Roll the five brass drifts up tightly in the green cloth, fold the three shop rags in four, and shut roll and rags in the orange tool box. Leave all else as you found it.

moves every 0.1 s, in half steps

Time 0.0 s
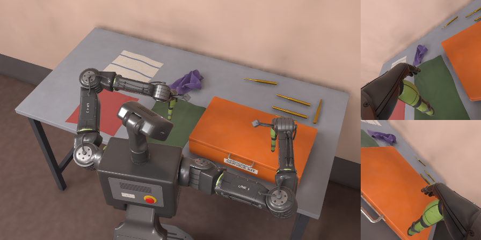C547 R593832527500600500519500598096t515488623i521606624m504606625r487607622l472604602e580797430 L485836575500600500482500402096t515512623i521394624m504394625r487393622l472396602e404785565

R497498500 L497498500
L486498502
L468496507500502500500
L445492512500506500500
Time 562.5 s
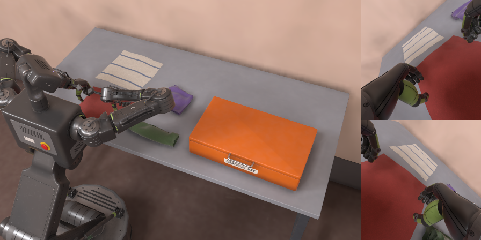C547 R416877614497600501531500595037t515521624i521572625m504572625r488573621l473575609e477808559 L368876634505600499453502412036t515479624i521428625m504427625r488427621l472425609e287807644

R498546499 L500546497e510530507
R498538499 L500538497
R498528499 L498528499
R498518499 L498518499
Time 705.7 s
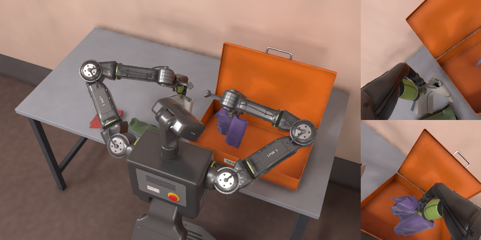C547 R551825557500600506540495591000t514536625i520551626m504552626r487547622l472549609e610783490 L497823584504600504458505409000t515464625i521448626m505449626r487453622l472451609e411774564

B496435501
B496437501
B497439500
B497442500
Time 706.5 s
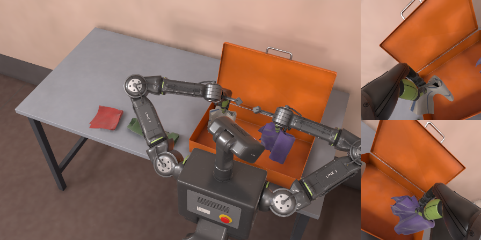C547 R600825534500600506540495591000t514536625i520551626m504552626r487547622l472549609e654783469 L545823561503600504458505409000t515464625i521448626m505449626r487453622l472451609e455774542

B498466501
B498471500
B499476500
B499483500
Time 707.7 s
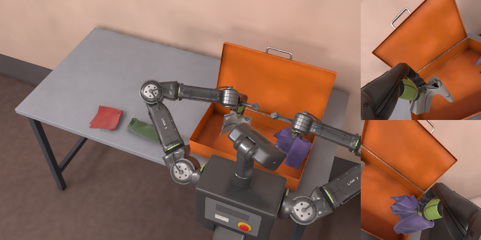C547 R614825528500600506540495592000t514536625i520551626m504552626r487547622l472549609e669783463 L559823554504600504458505409000t515464625i521448626m505449626r487453622l472451609e470774535

hold
hold
hold
hold
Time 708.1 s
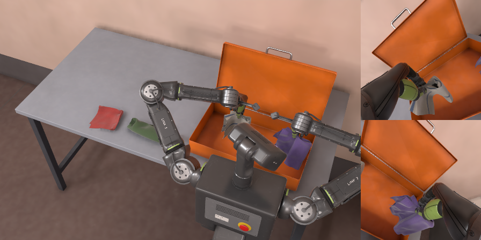C547 R614825528500600506540495592000t514536625i520551626m504552626r487547622l472549609e669783463 L559823555504600504458505409000t515464625i521448626m505449626r487453622l472451609e470774535

hold
hold
hold
hold
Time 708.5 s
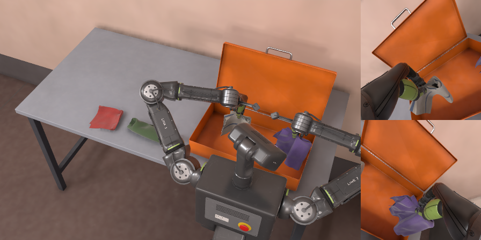C547 R614825528500600506540495592000t514536625i520551626m504552626r487547622l472549609e669783463 L559823554503600504458505409000t515464625i521448626m505449626r487453622l472451609e470774535

hold
hold
hold
hold
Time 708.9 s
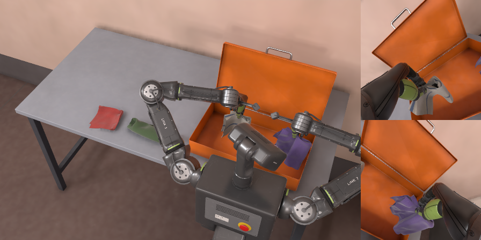C547 R614825528500600506540495592000t514536625i520551626m504552626r487547622l472549609e669783463 L559823554503600504458505409000t515464625i521448626m505449626r487453622l472451609e470774535

hold
hold
hold
hold
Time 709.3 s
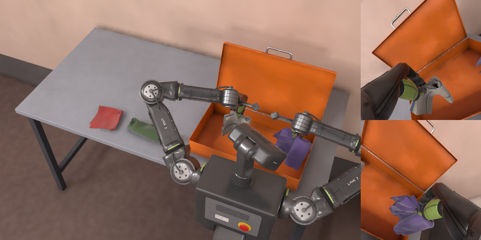C547 R614825528500600506540495592000t514536625i520551626m504552626r487547622l472549609e669783463 L559823554504600504458505409000t515464625i521448626m505449626r487453622l472451609e470774535

hold
hold
hold
hold
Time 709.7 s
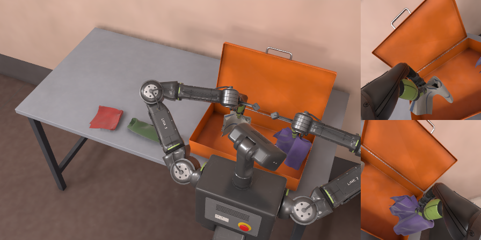C547 R614825528500600506540495592000t514536625i520551626m504552626r487547622l472549609e669783463 L559823554503600504458505409000t515464625i521448626m505449626r487453622l472451609e470774535

hold
hold
R495508497
R492520494499500502500
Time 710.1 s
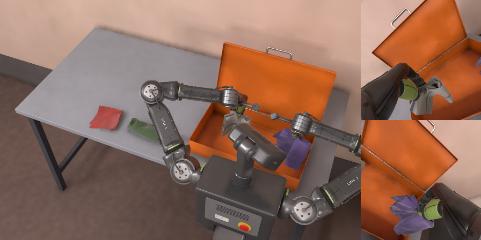C547 R613826527500600505540495592000t514536625i520551626m504552626r487547622l472549609e669783463 L559823554504600504458505409000t515464625i521448626m505449626r487453622l472451609e470774535

R490532493496500502500
R487540494
R487544494497500500500
R490544493496500502500
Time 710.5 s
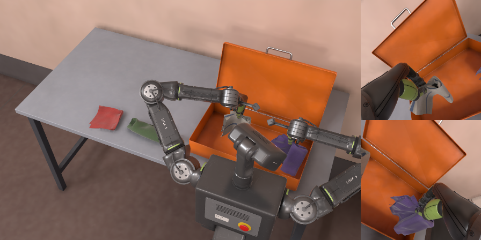C547 R611835526499600503540498592000t514536625i520551626m504552626r487547622l472549609e669786466 L559823555504600504458505409000t515464625i521448626m505449626r487453622l472451609e470774535

R493544495495500504500
R495546497495500504500
R498548499491500506500e503520510
R502546501485500507500
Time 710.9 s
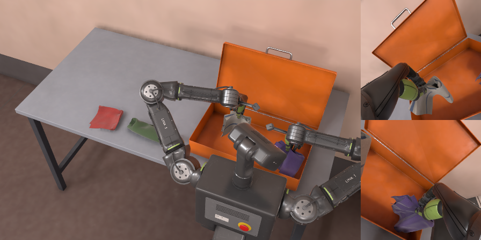C547 R610846526495600497540505591000t514536625i520551626m504552626r487547622l472549609e669791469 L559823554504600504458505409000t515464625i521448626m505449626r487453622l472451609e470774535

R504542508483500507500
R507538517485500507500
R512534525489500505500
R514532532493500503500
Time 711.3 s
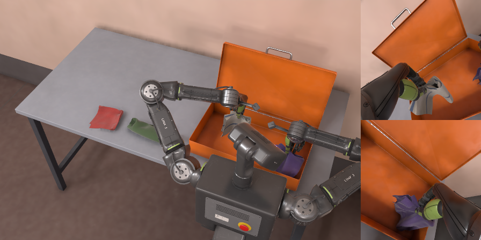C547 R612854530491599486540516590000t514536625i520550626m504552626r487547622l472549609e670796471 L559823554503600504458505409000t515464625i521448626m505449626r487453622l472451609e470774535

R516526536496500502500
R516524536
R516524536
R516524536e496512512
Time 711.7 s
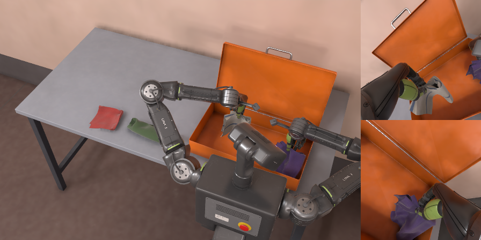C547 R615860538490598485539518590000t514536625i520550626m504552626r487547622l472549609e669800474 L559823554503600504458505409000t515464625i521448626m505449626r487453622l472451609e470774535

R516524533504502498500e494508513
R514526532507500497500
R513528531507500497500
R512530528507500497500
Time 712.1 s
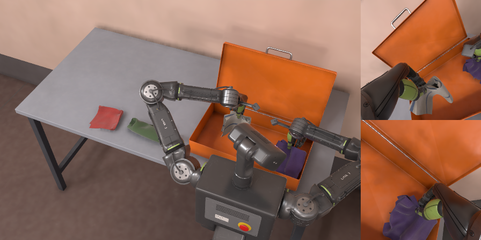C547 R619867546492599488540514591000t514536625i520551626m504552626r487547622l472549609e668803477 L559823554504600504458505409000t515464625i521448626m505449626r487453622l472451609e470774535

R512532528507500497500
R512534528510500497500
R512532528512500496500
R512530528513500495500
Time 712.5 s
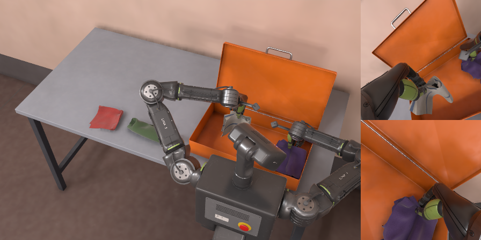C547 R622874553495600495540507591000t514536625i520551626m504552626r487547622l472549609e668808479 L559823555504600504458505409000t515464625i521448626m505449626r487453622l472451609e470774535

R512530528515500493500
R513530526517500493500
R510526524517500493500e498518506
R508520520516500494500e494514508
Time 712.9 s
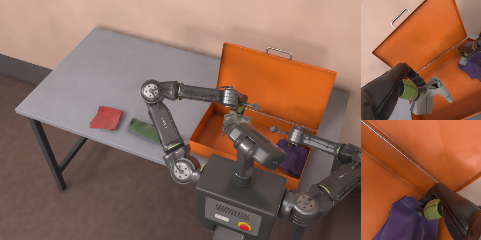C547 R624881559500600506540494591000t514536625i520551626m504552626r487547622l472549609e667813481 L559823554504600504458505409000t515464625i521448626m505449626r487453622l472451609e470773535

R506514516513500495500
R506512509510502497500
R503500507
R502500501503500500500
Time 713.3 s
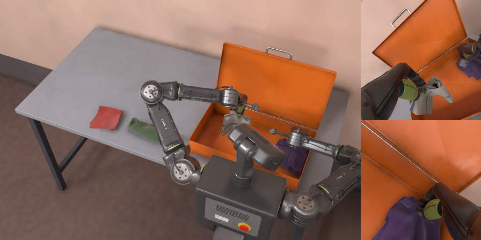C547 R626883561502599512540488591000t514536625i520551626m504552626r487547622l472549609e667815481 L559823554504600504458505409000t515464625i521448626m505449626r487453622l472451609e470774535

hold
hold
hold
hold
